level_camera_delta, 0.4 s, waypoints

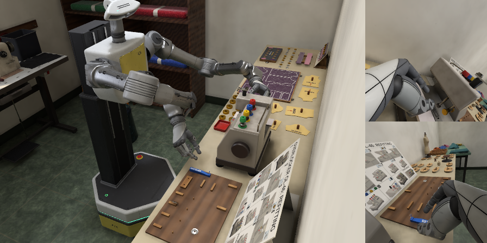R 24 809 971, 61 74 -30, -40 -5 -92, 14, tips 15 30 134, 16 71 135, 7 48 81, -11 43 72. L 305 724 1239, -59 25 -77, -79 0 61, 7, tips 16 -34 134, 17 -67 135, 7 -47 80, -11 -43 71. Base. Camera 894, -2 55 83, 100 4 0

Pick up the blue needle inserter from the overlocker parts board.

R495518473500501500501t500500500i500501500m500499499r500500499 L500500500500500500501t500500500i500500500m500501500r500499500 B500500500
